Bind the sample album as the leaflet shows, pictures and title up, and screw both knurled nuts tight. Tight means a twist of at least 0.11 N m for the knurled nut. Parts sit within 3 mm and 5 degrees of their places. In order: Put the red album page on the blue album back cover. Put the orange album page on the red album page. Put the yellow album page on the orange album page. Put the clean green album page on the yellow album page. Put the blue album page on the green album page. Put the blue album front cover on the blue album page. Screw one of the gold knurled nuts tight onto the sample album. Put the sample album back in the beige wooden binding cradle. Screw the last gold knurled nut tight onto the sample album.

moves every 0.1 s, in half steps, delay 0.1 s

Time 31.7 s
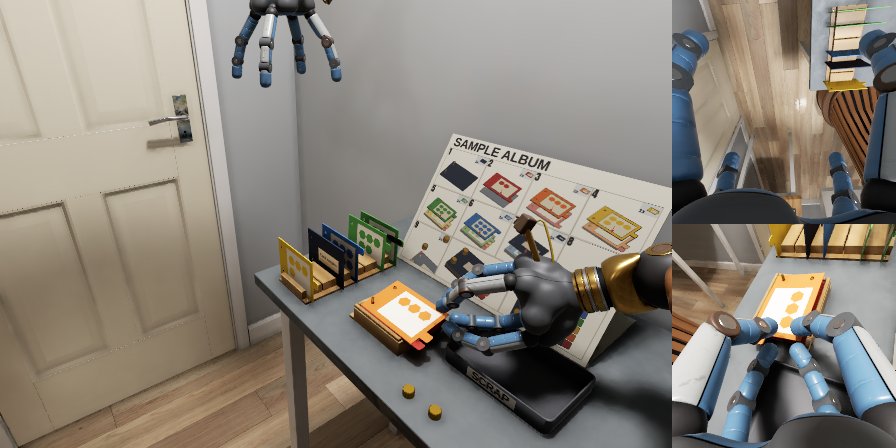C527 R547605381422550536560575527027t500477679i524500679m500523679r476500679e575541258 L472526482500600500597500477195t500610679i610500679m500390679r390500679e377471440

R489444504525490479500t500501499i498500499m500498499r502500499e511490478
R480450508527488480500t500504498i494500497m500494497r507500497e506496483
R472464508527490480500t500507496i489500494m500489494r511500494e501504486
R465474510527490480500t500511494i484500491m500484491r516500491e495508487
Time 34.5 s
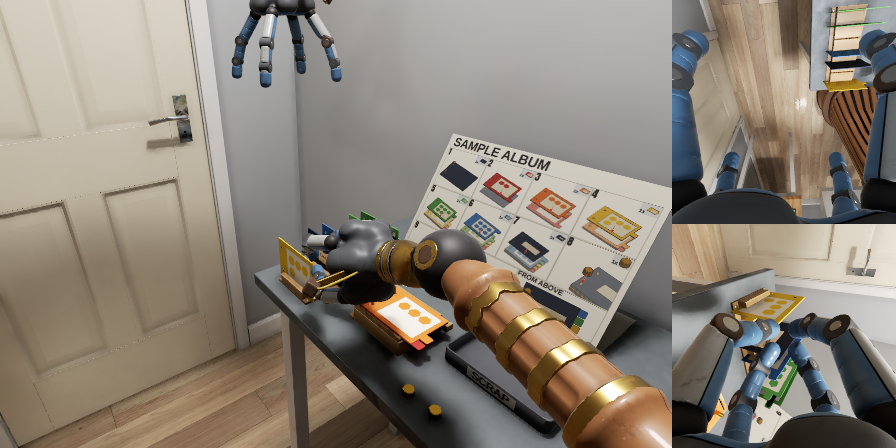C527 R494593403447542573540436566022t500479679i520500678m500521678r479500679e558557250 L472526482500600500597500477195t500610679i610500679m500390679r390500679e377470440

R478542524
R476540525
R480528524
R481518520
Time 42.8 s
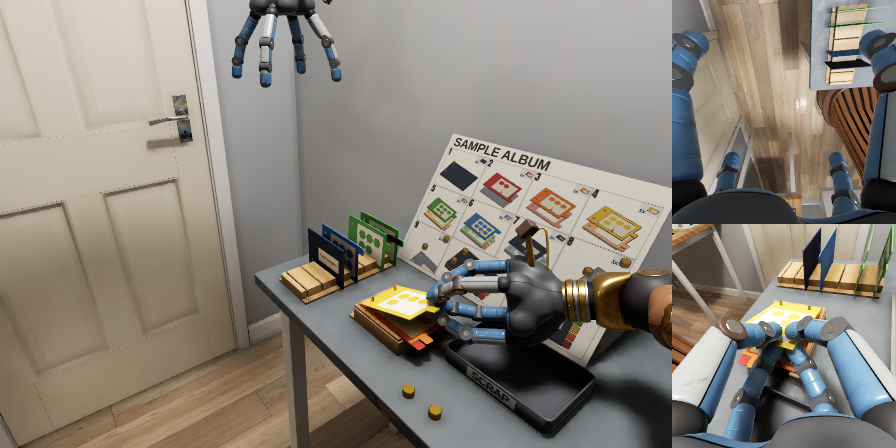C527 R541604388415531542548578541022t500478678i519500677m500519678r480501678e570544266 L472526482500600500597500477195t500610679i610500679m500390679r390500679e377471440

R499500496498500500500r498499501
R504500491489500493500r500500501
R508500485481500485500
R513502478477500482500
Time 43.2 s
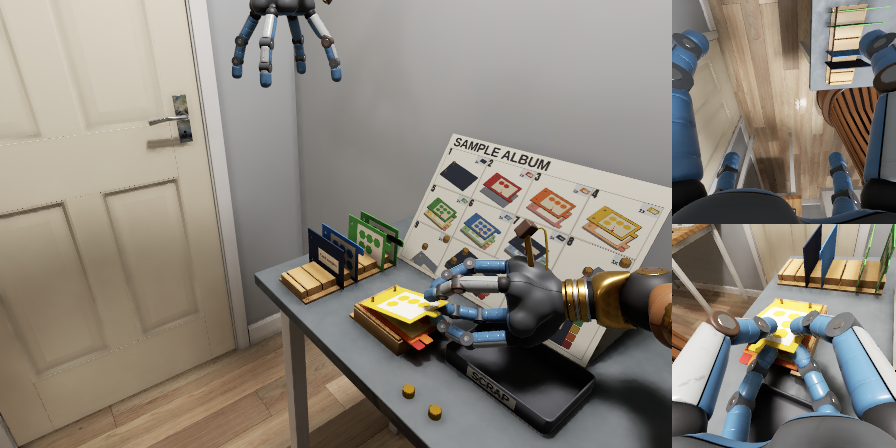C527 R542604387416536540551578536028t500476679i523500679m500523679r476500679e573542264 L472526482500600500597500477195t500610679i610500679m500390679r390500679e377471440

R517504473477500482500e534464494
R522500468484500488500e529468490
R522492468494498492500t500503500i497500500m500498501r503500500
R510470484507496487500t500503498i496500498m500497498r504500498
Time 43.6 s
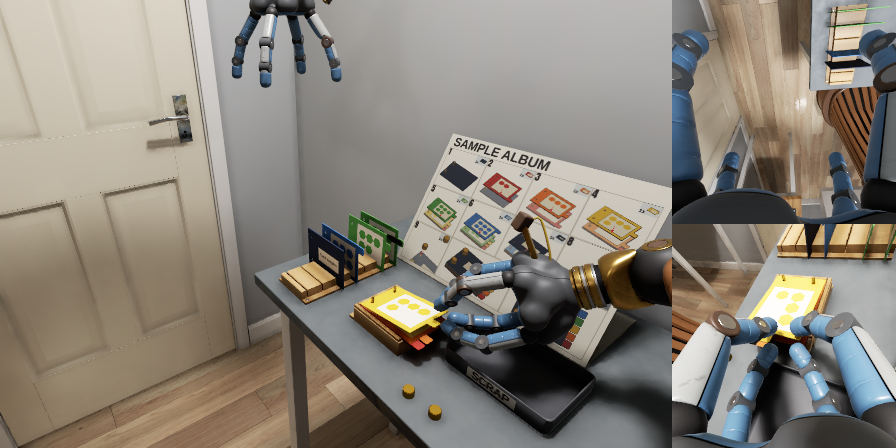C527 R546605381421550534559576525028t500476679i523500679m500523679r476500679e579536260 L472526482500600500597500477195t500610679i610500679m500390679r390500679e377470440

R496450501521492482500t500507496i490500495m500491495r510500495
R489448512527490480500t500502499i498500499m500498499r502500499
R490456518529488480500t500503499i495500498m500495498r505500498e510488494
R490468524529488480500t500506498i491500496m500491496r509500496
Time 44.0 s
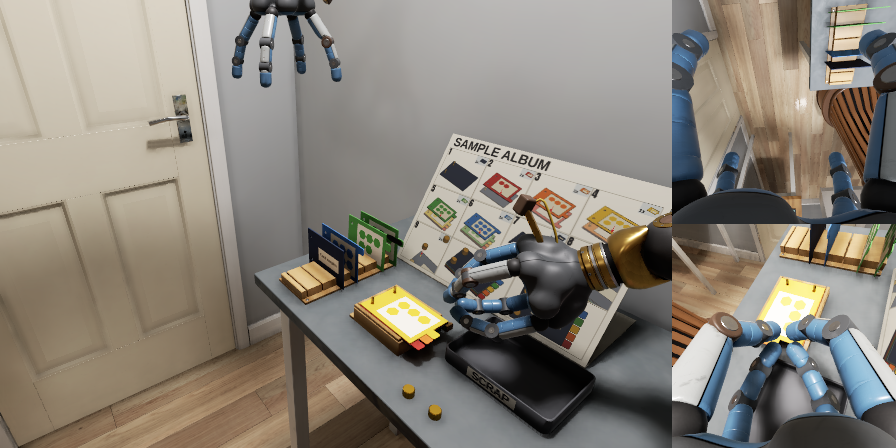C527 R546596383426555538567563540017t500481677i517500676m500518676r482500676e582533255 L472526482500600500597500477195t500610679i610500679m500390679r390500679e377471440

R489478530527490480500t500508496i488500494m500487494r512500494
R486486534527492480500t500505497i493500496m500492496r507500496
R488488536529490480500t500493504i510501505m500509505r491500505
R488490536529490480500
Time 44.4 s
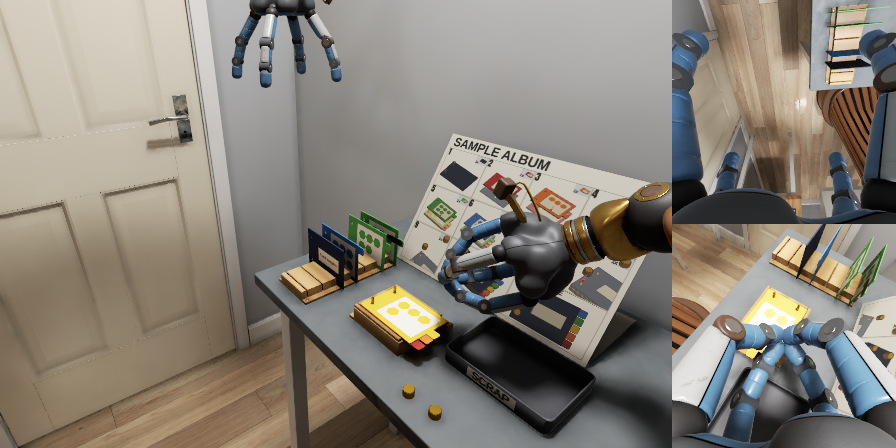C527 R543592390431558544571541557006t500486675i511499674m500511674r489499674e581534257 L472526482500600500597500477195t500610679i610500679m500390679r390500679e377471440

R488492536529492480500e494504519
R487492538527492480500
R489492539527490480500
R488494536529490480500
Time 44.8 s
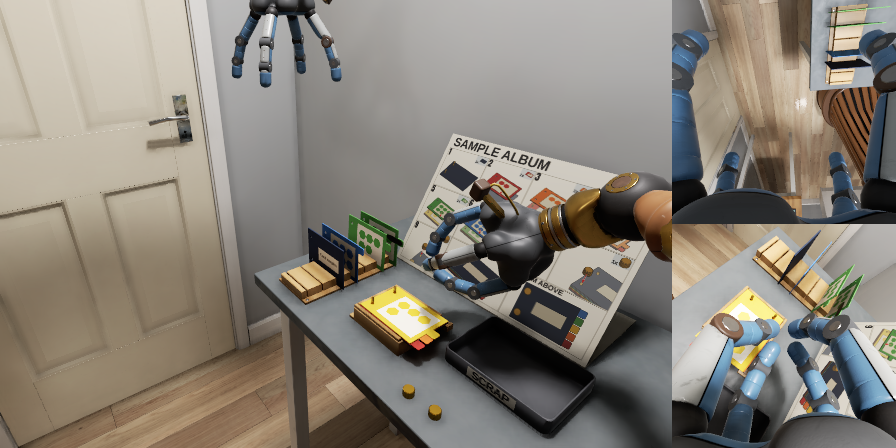C527 R541591399436558551571519568021t500479679i520500678m500520678r480500678e581534259 L472526482500600500597500477195t500610679i610500679m500390679r390500679e377470440

R488494536529492480500
R488494536529492480500
R489492539530492478500
R487494538527492480500e487510522
